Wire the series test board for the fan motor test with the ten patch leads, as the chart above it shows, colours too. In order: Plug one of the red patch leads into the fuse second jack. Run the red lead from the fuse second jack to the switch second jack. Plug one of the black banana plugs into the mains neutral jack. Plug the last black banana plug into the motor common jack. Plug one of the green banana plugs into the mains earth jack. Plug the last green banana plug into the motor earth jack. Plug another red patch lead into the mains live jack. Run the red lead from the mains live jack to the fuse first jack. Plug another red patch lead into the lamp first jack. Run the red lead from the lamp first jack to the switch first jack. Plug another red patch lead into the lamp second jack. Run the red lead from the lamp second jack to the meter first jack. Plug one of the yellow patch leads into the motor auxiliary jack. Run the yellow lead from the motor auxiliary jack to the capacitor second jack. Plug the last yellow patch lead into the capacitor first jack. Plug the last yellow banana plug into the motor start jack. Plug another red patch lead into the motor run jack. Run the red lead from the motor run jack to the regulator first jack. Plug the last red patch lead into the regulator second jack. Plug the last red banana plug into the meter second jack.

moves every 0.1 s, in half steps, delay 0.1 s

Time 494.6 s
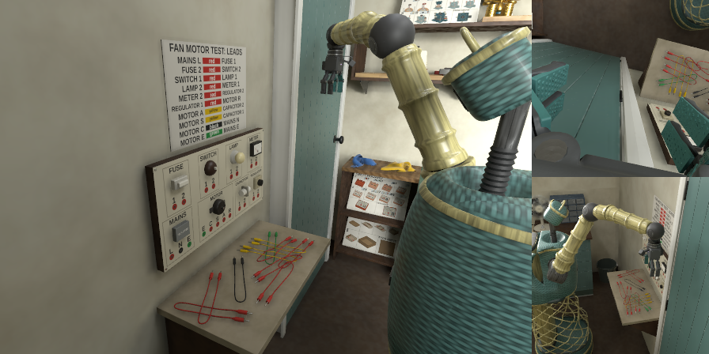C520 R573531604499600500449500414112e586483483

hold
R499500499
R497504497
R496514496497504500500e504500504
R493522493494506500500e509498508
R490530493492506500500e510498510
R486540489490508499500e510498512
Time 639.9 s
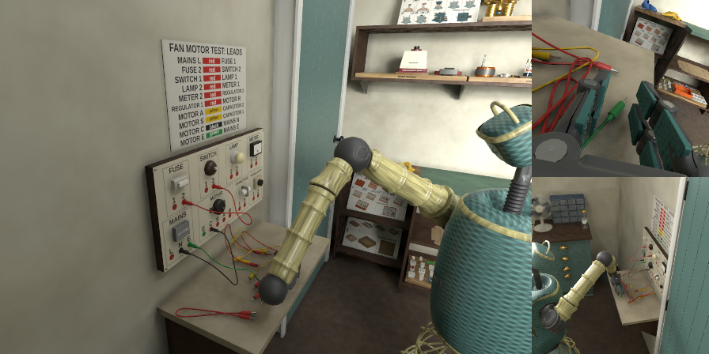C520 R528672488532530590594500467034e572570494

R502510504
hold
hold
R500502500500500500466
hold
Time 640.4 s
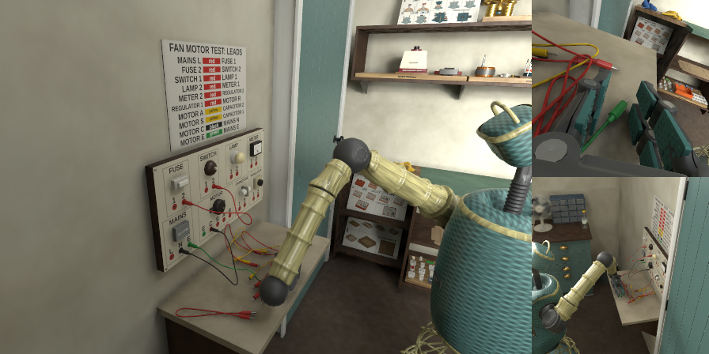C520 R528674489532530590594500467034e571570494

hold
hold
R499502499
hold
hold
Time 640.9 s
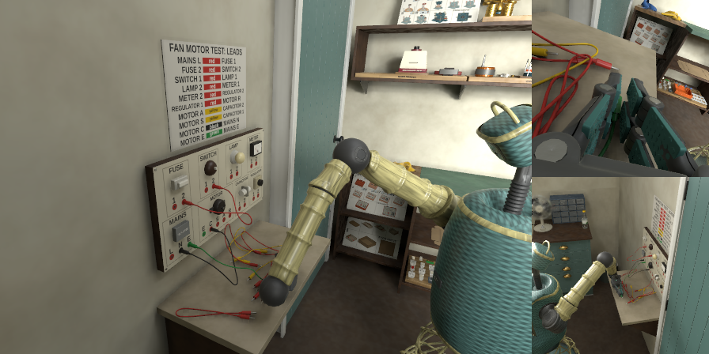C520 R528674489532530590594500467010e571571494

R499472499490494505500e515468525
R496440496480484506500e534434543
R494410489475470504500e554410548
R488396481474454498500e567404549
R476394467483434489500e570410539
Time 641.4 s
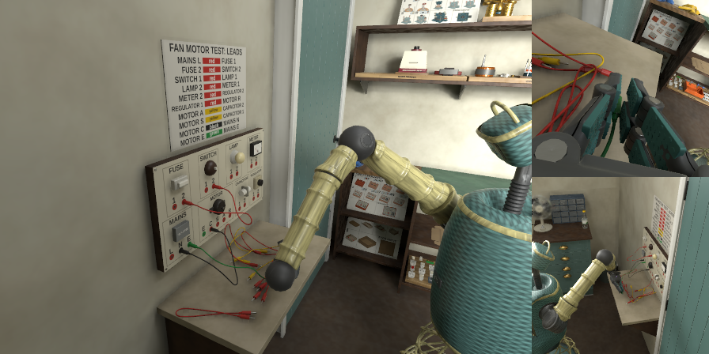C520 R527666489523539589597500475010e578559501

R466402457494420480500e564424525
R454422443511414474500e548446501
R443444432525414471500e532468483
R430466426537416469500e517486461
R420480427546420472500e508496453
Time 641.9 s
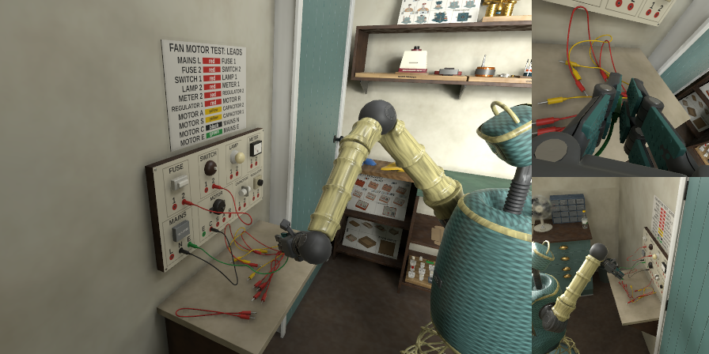C520 R518640477470546584589482541010e593541505

R404494448552430477500e499506452
R390504474552440483500e490516461
R387506506541450495500e484518488
R389504533527458506500e481518512
R393502550514472508500e474522528
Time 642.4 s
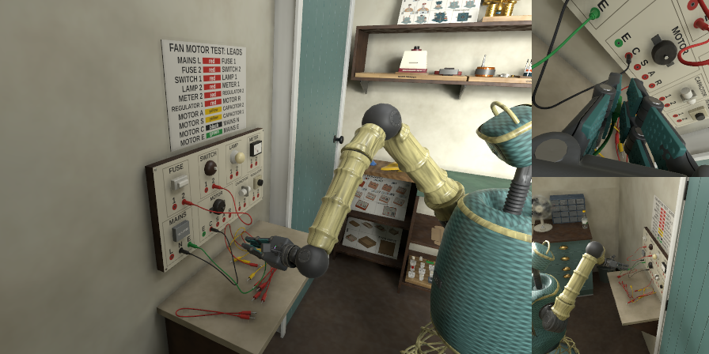C520 R490637465426522564540439568010e592543495

R398502553506484505500e471528533
R416502545502492504500e473526529
R443502534e479520519
R468502519
hold
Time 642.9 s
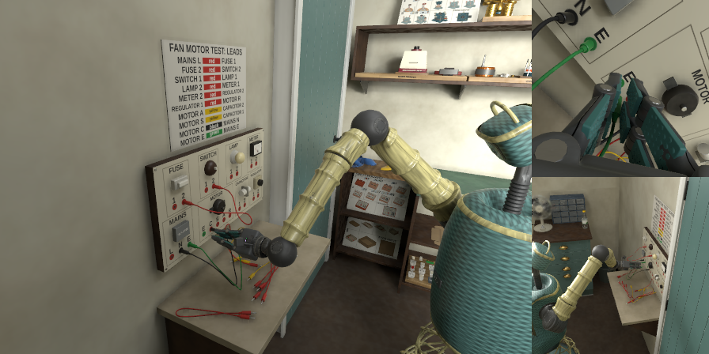C520 R466637477417514554534436569010e585549502

hold
hold
R497500503500506494500
R493502504500512489500
R489502506501516484500
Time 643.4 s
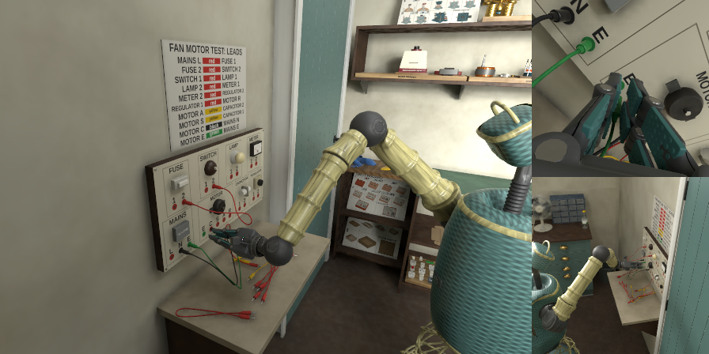C520 R464637478418515555534435569010e584550502

R487502505499518483500
R489502503500516486500
R493502502500512489500
hold
hold
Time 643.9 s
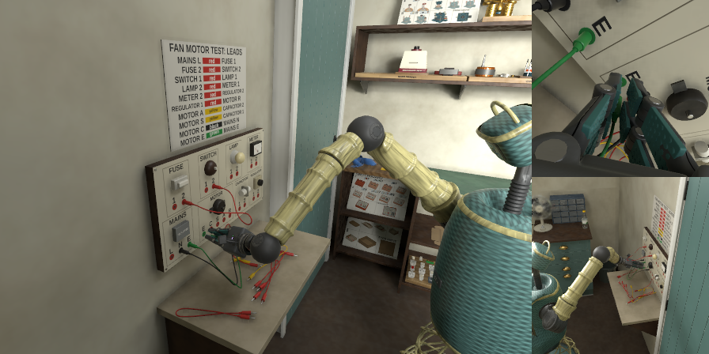C520 R462638479429526565534431564010e582554499

hold
R494498503e496506507
R489496503e493508507
R489496503
R493498502
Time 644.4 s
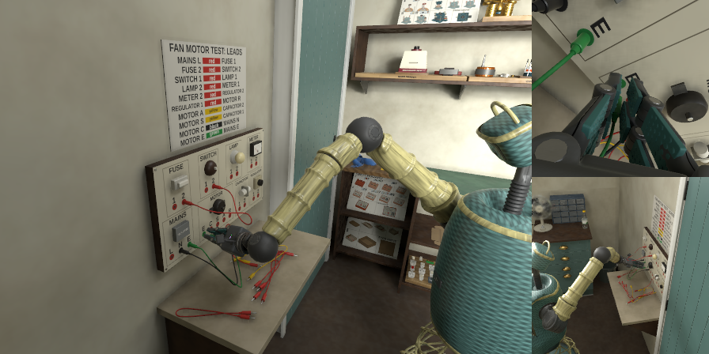C520 R461638479430526566534431564010e581555500

R493500504
R489500506
R489500506
R489498506
hold
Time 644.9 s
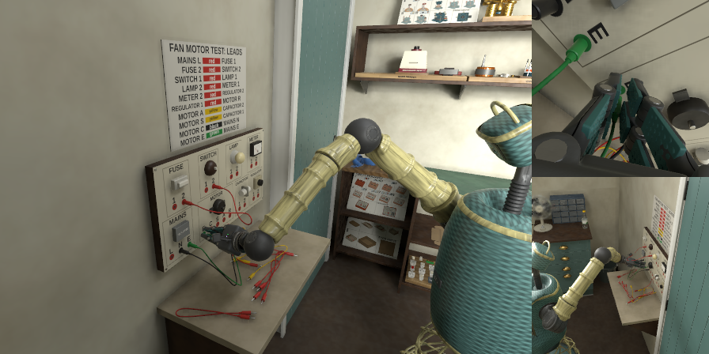C520 R458637480430526566534431564010e580556500

R496498504
R497498503501500501500
hold
hold
R497498503504492507500
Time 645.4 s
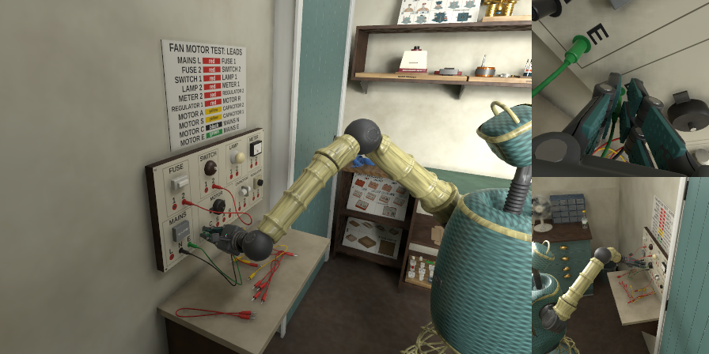C520 R457637481430526566534431564010e580556500

R497500503508484515500
R500498503509482517500e507492501
R500498503509482517500
R499498501509482517500
R497498503509482517500
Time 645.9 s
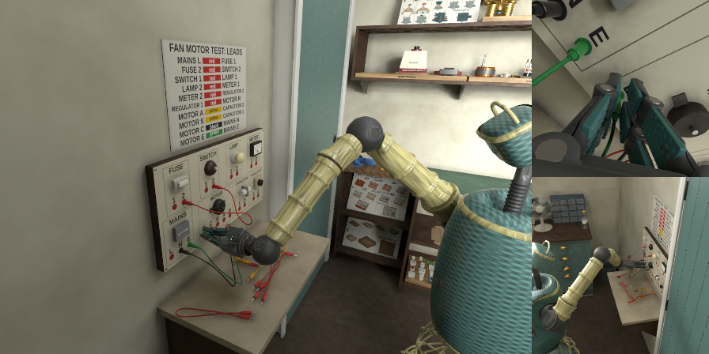C520 R457638481419513557533431564010e582554500

R493500504506490511500
R490498507503496506500
R483498509
R481496512
R479498513e492508512
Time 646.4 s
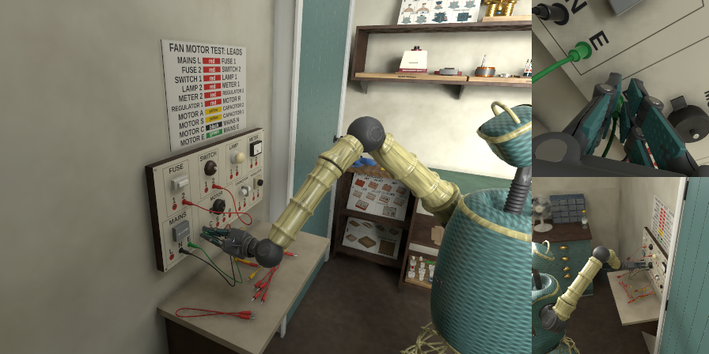C520 R456638481415506552534430564010e582554499

R481500512e489510512
R475500515
R471498516
hold
R481500515
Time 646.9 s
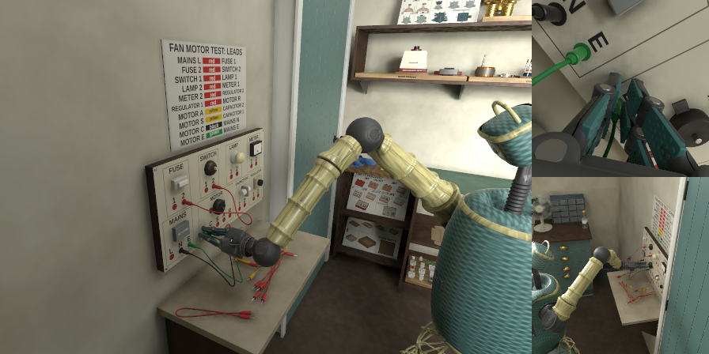C520 R455638482415507553533430563011e581555500

R492500509
R500500503500498503513
R503500503
hold
R501498499
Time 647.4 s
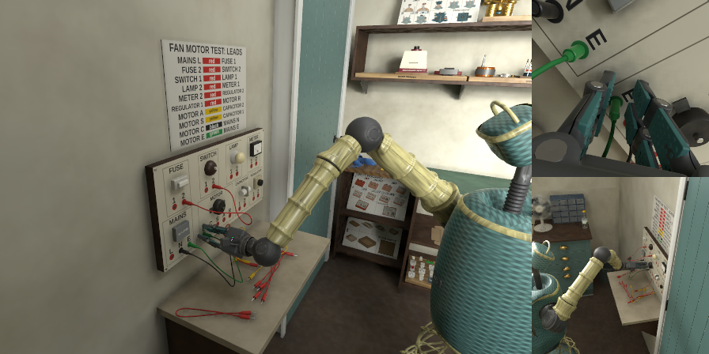C520 R455638483415506552534431564024e581554500

hold
hold
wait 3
R501500499
hold
hold
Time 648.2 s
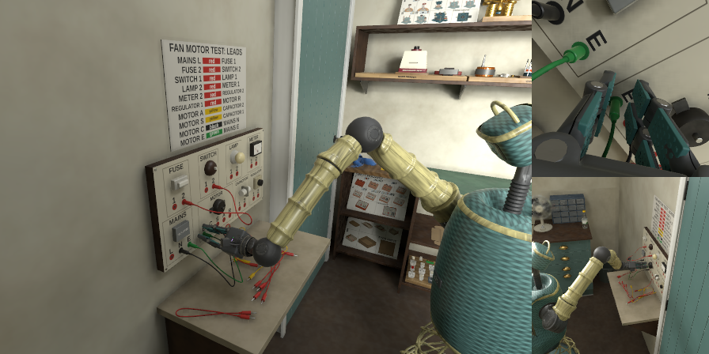C520 R455638482415506552534431564024e581554500

hold
R519500488e506494497
R545500476e514484491
R565498465e522476482
R581498458e528470477
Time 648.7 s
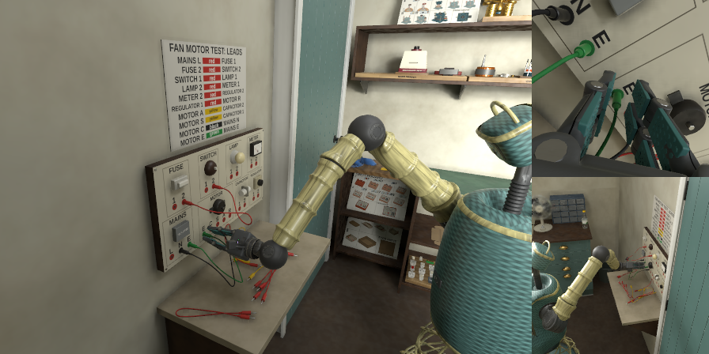C520 R462638479415506552534431564024e583553499

R595498449e533466471
R607496444e539464468
R613494444493504499500e540464475
R612494449481508496500e538464495
R606496463457512487500e530464547
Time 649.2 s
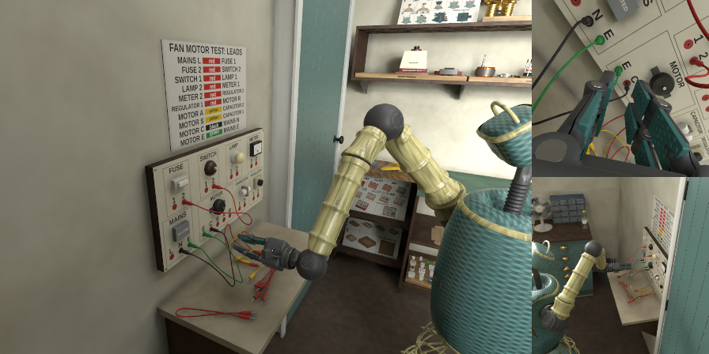C520 R489637465415509552534433566024e593543492

R596500477433514478500e528462598
R572504496423506468500e549450612
R550512503427492461500e571440605
R527518506442474459500e569450598
R509524511458458463500e552470599
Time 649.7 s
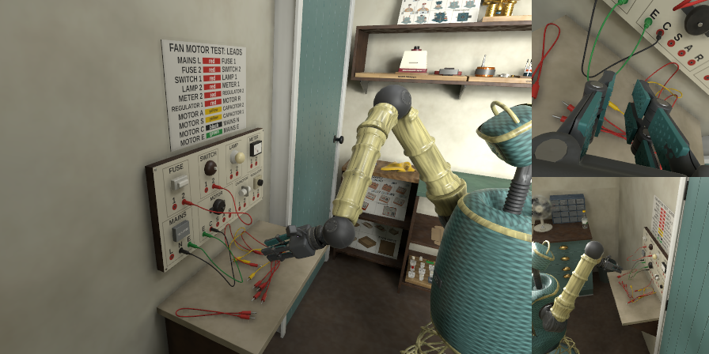C520 R509638460425556534523474594024e605530513

R496528516469452466500e523500615
R492530514482452472500e494528620
R483530515489454479500e478544614
R482530513491456480500e473552604
R479532513492456482500e469558591
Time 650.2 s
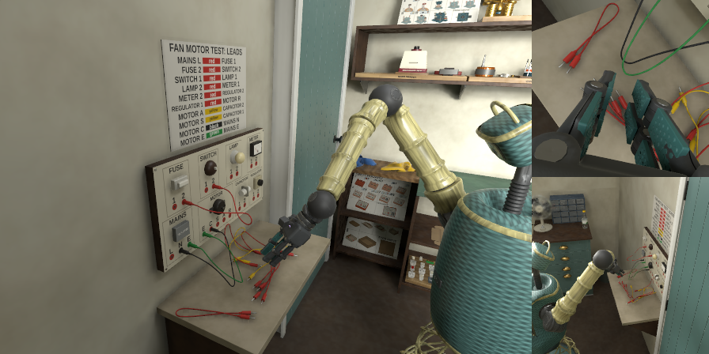C520 R507646464437577491477492597024e609531541

R469544512495454485500
R458554507498452487500
R455560507500454489503
R459556505500462494500
R463550501499472499500
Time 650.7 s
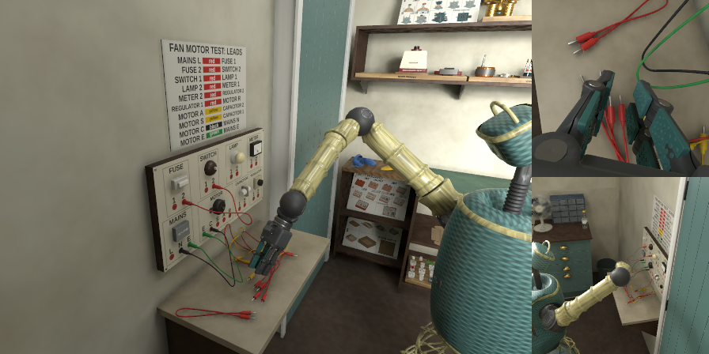C520 R498659467457584467439500580027e596555565

R476532499500484500500
hold
R500498500499500501500
hold
R499504499500500500493
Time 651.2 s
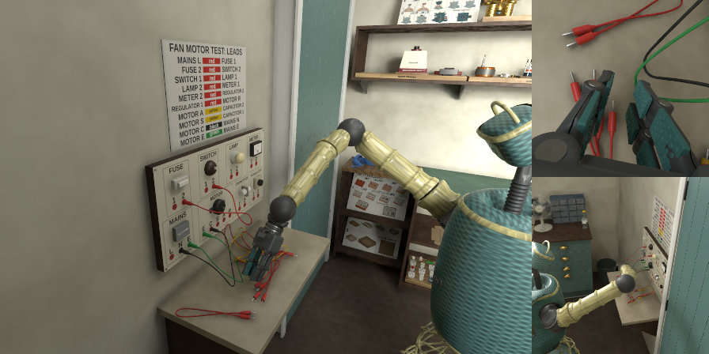C520 R494664467460584463432500573027e589567570

R493520487e484514491
R487538476500500500495
R488546481
R496536493
R506516508
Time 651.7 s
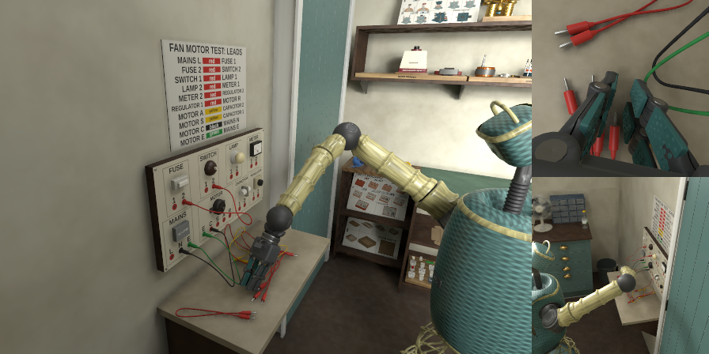C520 R491673463460584463432500573018e585570567

R512506517
R516500521
R519500523
R516500524
R513500518
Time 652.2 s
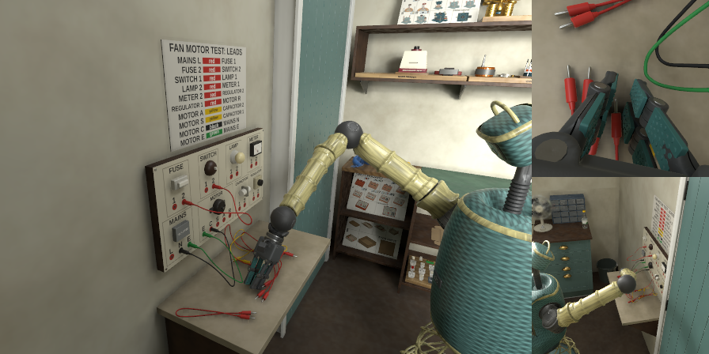C520 R495674468460584463432500573018e587570570

R507500510
hold
hold
R500500500500500500481
hold
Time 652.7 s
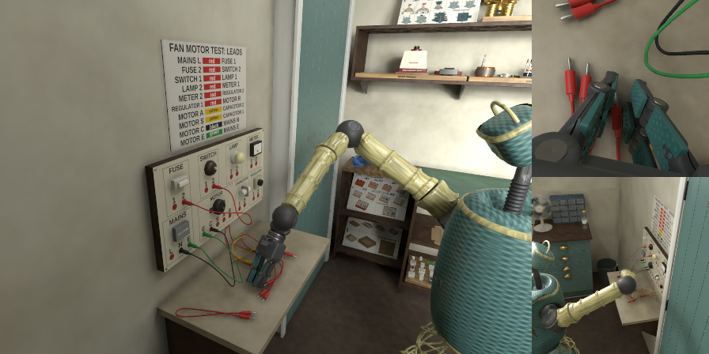C520 R496674470460584463432500573018e589569572

hold
R501502499
hold
hold
hold
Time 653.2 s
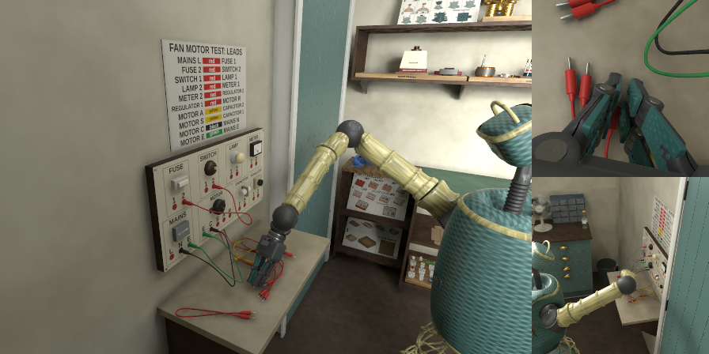C520 R497674470460584463432500573010e589569572

hold
R500498500
R501484499
R506468500500504500500
R523460505500522500500
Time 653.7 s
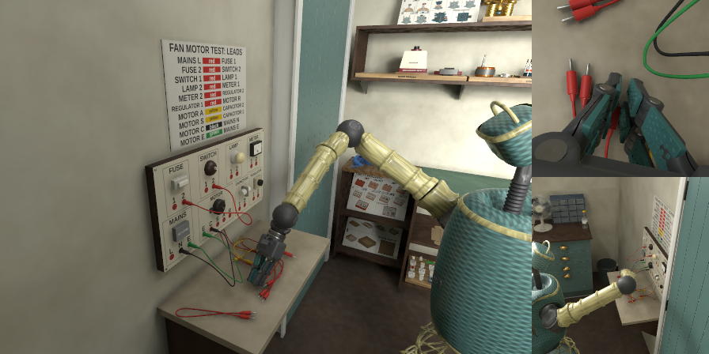C520 R497672470460584463432500573010e589569572

R541464509500542500500e546392436
R548476510503550500500
R547488511501548499500
R546498516500550500500e536430427
R553500517500554500500e527452445
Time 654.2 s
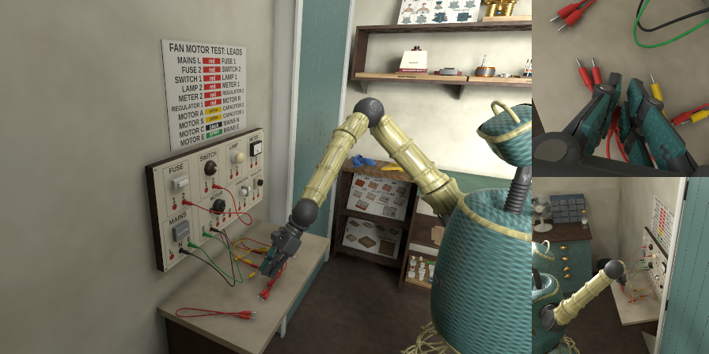C520 R508665473449584480464501593010e600545556

R557504515500558500500e518464449
R553520511501552499500e503476448
R543538510503544500500e487492449
R524542506501526499500
R507536501500510500510
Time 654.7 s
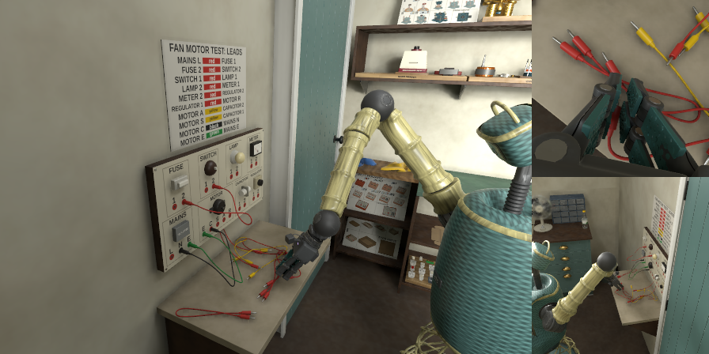C520 R521670477445584505509500600010e603537543

R501520499500502500505
hold
hold
R501502501500500503504
R507502501502500518500
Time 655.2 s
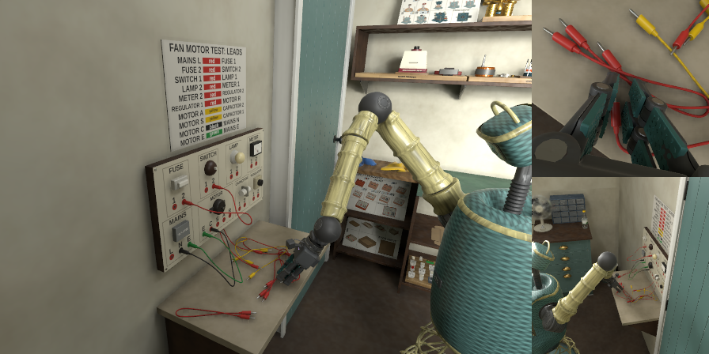C520 R521674477445584506511500599016e601538540

R513500498504500534500
R515500495505498541500
R515500495504498542500e466532501
R518500495503500552500e450546489
R524502495505500562500e432558458
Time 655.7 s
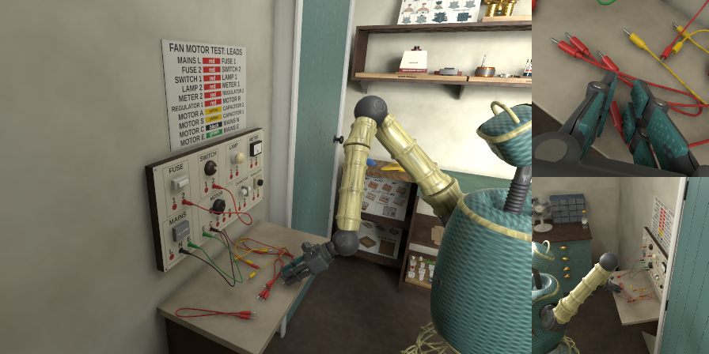C520 R524673477421561509511500599020e597541540

R524504492505498559500e429564438
R515504492501498537500
hold
hold
hold
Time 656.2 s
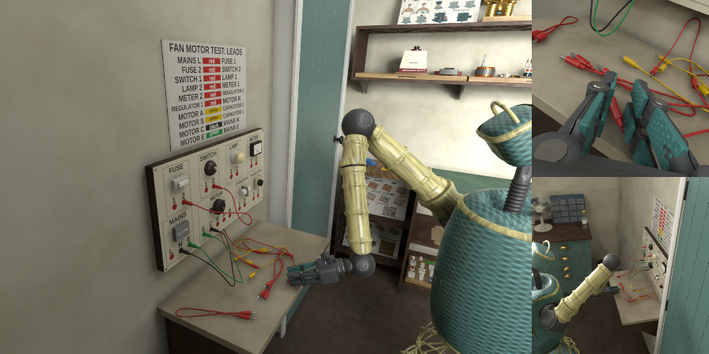C520 R528674476405530510510500599020e585552531

R501502501500496500500
R504502504500494500500
R504502504500496500500
R501502501
hold
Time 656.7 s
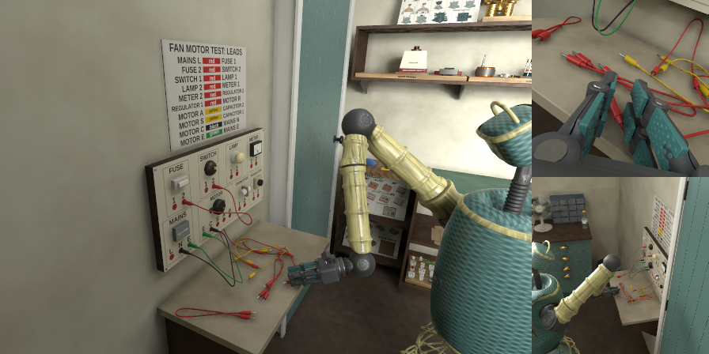C520 R529674477405530507507500600020e585552532

hold
R500502500500500500490
R500502500500500500490
R500502500500500500490
R501502499500500500494
R501502499500500500494
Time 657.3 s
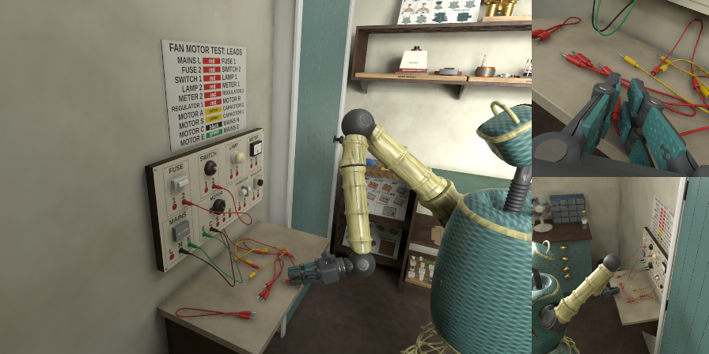C520 R529674477405529507507500600012e585552532

R500502500499500499494
hold
hold
R502478507501506496500
R503450520500512492500
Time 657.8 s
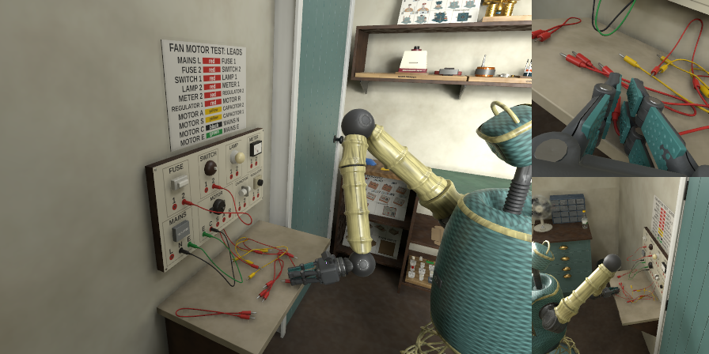C520 R529674477405530507507501600010e585552532

R513432542498520490500e568438536
R523430563498530490500e572440540
R529442580500536494500e566450535
R534456590500538497500e555462529
R533466594501538499500e546470527
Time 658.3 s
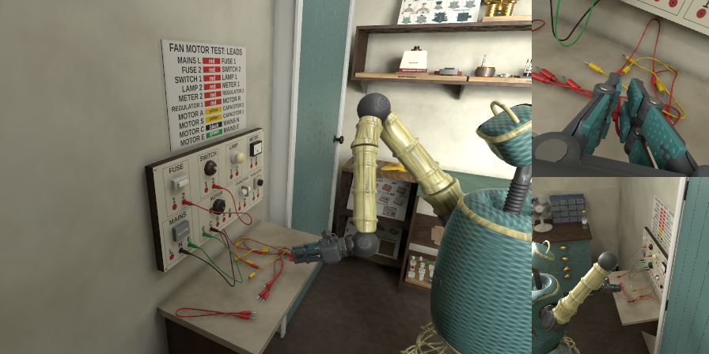C520 R532660487410537523525501597010e601538540

R528468595500540500500e540476524
R527468597501540501500e540480527
R527466600501540501500e543480530
R524462603501542501500e546480533
R519456603503542500500e545482531
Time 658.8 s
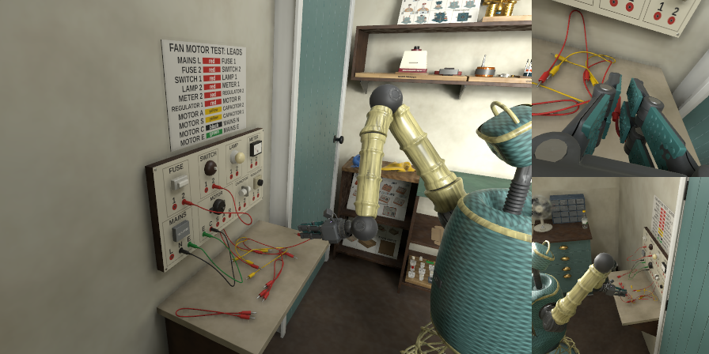C520 R542650516425537555559501581010e614531550

R506452599504542501500e541486530
R491448594503540503500e536488523
R484440587503538503500e537488519
R484428578504534501500e540486516
R485416563503528500500e544482511
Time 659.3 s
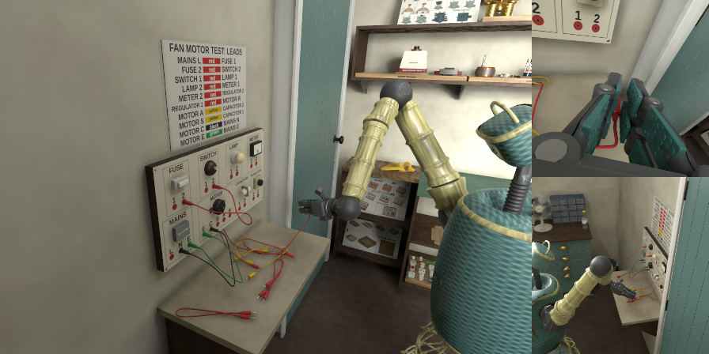C520 R542636542449536578584501554010e626527558

R484406549501522501500e548478507
R487400532503516503500e552478503
R488396522503512500500e552480500
R489392514503508500500e552478497
R490398510501506501500e545480496
